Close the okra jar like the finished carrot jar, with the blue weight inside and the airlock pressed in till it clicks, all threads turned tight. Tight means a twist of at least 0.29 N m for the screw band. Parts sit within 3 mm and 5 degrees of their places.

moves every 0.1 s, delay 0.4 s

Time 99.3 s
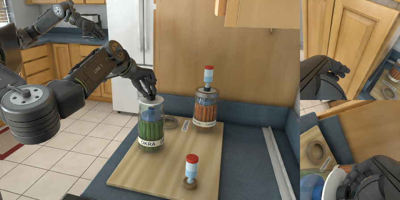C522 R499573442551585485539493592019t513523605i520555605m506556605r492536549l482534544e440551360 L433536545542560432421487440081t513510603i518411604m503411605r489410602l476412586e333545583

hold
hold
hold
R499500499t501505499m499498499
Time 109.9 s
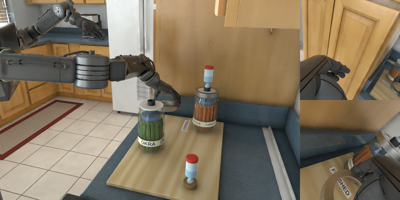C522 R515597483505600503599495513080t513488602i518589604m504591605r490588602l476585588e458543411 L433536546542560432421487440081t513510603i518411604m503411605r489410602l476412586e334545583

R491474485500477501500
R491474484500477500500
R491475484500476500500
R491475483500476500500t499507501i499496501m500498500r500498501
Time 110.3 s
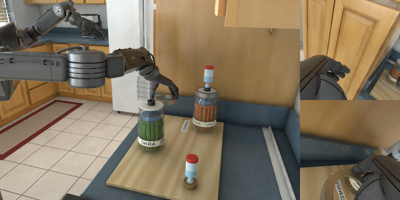C522 R512589479504600505591494540080t513488602i518589604m504591605r490588602l476585588e458538400 L433536546542560432421487440081t513510603i518411604m503411605r489410602l476412586e334546583

R491477482500476501500
R491477481501476501500e494493481
R490478480500476501500
R490479479500476500500
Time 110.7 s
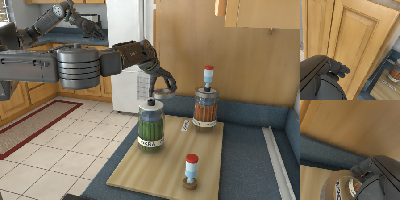C522 R509580474503600505577495563080t513488602i518589604m504591605r490588602l476585588e457535390 L433536546542560432421487440081t513510603i518411604m503411605r489410602l476412586e334545583

R490480478500476500500
R490483476500476500500
R490485475500476500500
R489487474500476500500
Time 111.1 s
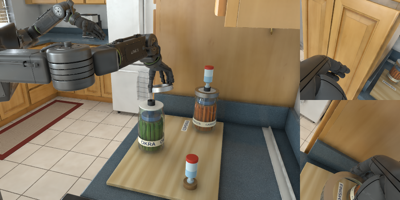C522 R506573468501600506557495582080t513490603i518588605m504591605r489589602l476585588e454533383 L433536545542560432421487440081t513510603i518411604m503411605r489410602l476412586e334545583

R490490473500476500500
R490494472500476500500
R491499471500476501500i500499500m500497500r501498501
R491503471500476501500e498505495
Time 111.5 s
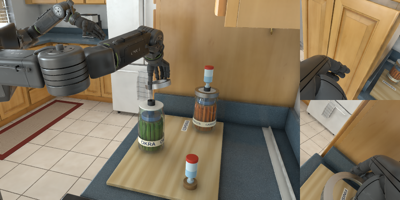C522 R503567461500600506532495595080t513489602i517587605m504591605r489589602l476585588e452533378 L433536545542560432421487440081t513510603i518411604m503411605r489410602l476412586e334545583

R492507472500476500500e498501496 Le500499500
R493511473500476500500e498498498
R494514476500478500500e501497501
R496513481500481500500e501497503
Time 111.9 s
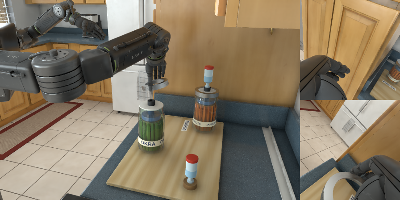C522 R500566452498600506505495600080t512489602i518588605m504591605r489589603l476585588e451535374 L433536545542560432421487440081t513510603i518411604m503411605r489410602l476412586e334545583

R497511486500485500500e502497504
R498507492e502498504
Rt500506502m499497501e503501504
hold
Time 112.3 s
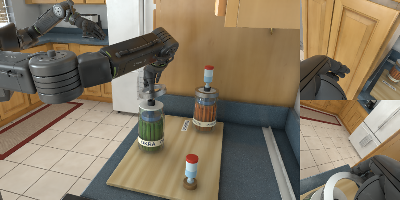C522 R498570443497600505478494597080t512489602i518588605m504591605r489589603l476585588e450535373 L433536545542560432421487440081t513510603i518411604m503411605r489410602l476412586e334545583

hold
Rt500508502i499501500m500498500r501499500
R499499499
R499499499500501501500
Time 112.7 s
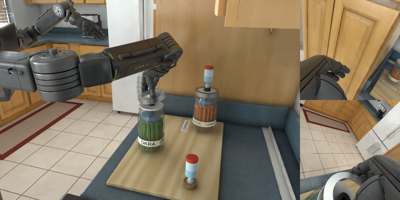C522 R498572441496600505469494595080t513488602i518587605m503590605r489589603l476585588e450535373 L433536545542560432421487440081t513510603i518411604m503411605r489410602l476412586e334545583

R499500499500503504500t500506501i500498500
R499501500500506506500e501495503
R500501500500508508500t499504501i500497501m500495501r501497501
R500501500501509508500
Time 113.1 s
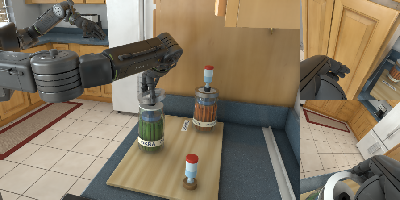C522 R497572441496600505469494595080t513490603i517589604m503591605r490590602l476585588e450535373 L433536545542560432421487440081t513510603i518411604m503411605r489410602l476412586e334545583

R499501500501509508500
R499501500501509508500t498506501i500499500m501497500
R499501500501509509500
R499501500501509509500
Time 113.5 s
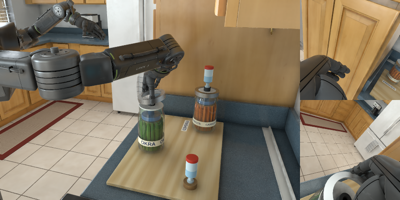C522 R498572441489599505475492597080t514490603i517588604m503591605r490590602l476585588e451534374 L433536545542560432421487440081t513510603i518411604m503411605r489410602l476412586e334545583

R500501500501508508500
R499501500501506506500t498504501m500495501
hold
R499500499500502501500
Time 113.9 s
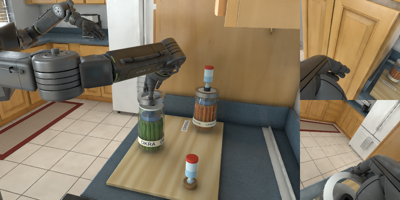C522 R497573441480598508487489599080t513490603i517588604m504591604r490590603l476585588e451535374 L433536545542560432421487440081t513510603i518411604m503411605r489410602l476412586e334545583

hold
hold
Rt500507502i500501500m500497501r500498500
R499500499
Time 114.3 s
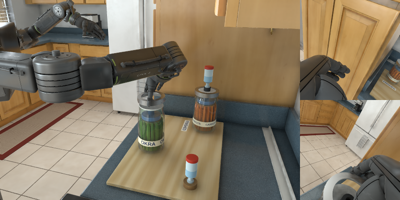C522 R497573442474596510494488599080t512489603i517587605m504591605r490590603l476585588e451536374 L433536545542560432421487440081t513510603i518411604m503411605r489410602l476412586e334545583

R499503499500500503500
R499507499500499505500
R499511500
R499512500e503502505
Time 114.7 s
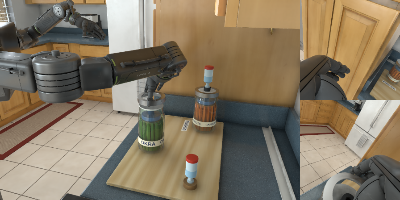C522 R497573441474596510494488599080t512488603i517588605m504591605r490589602l476585588e451536374 L433536545542560432421487440081t513510603i518411604m503411605r489410602l476412586e334545583

R499511500500500501500
R498509499500502500500
R498505500500513500500
R499503500500526500500t500507501i500496501m500497500r500499500
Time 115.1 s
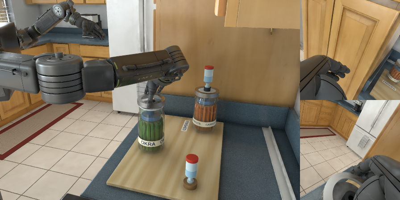C522 R497576441470595510494488599080t513489603i518589604m504591605r490590602l476585588e451537375 L433536545542560432421487440081t513510603i518411604m503411605r489410602l476412586e334545583

R499501501500538500500m500498500
R499501502500545500500i500497501
R500501502500549500500t499504501m499496501r500497501e476486466
R500501502500550500500t498504501i499495502r500499500
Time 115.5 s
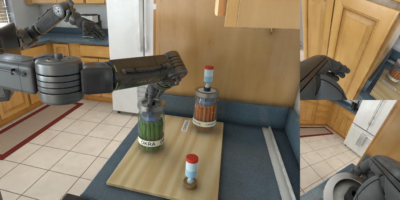C522 R497579442471595512502488599080t513489603i518588604m504591605r490589602l476585588e451537374 L433536545542560432421487440081t513510603i518411604m503411605r489410602l476412586e334545583

R500501502501550500500
R500501502501550499500r500497501
R500501502501550499500
R501501501501550499500
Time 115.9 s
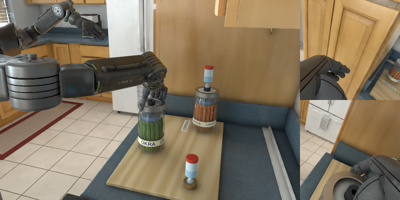C522 R498579443480595523550489586080t514490603i518589604m504592605r490590602l476585588e443535362 L433536545542560432421487440081t513510603i518411604m503411605r489410602l476412586e334545583

R503500500501551499500r500499500
R503500500501552498500
R504500499501553498500e523496532
R503500499500552498500e526490540
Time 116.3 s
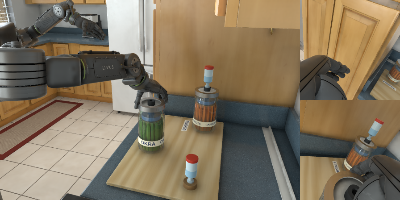C522 R498580444496595530589489545080t513490603i518589604m503592605r490591602l476585588e439529357 L433536546542560432421487440081t513510603i518411604m503411605r489410602l476412586e334545583

R503500498500548499500e525483545
R502500498499541499500i499496501m500496500r501495501e520469547
R502499497499528499500e512469536
hold
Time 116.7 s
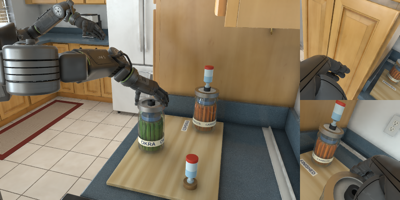C522 R500580444514595529599489488080t513490603i518589604m503592605r490591601l476585588e443529362 L433536545542560432421487440081t513510603i518411604m503411605r489410602l476412586e334545583

hold
hold
hold
hold
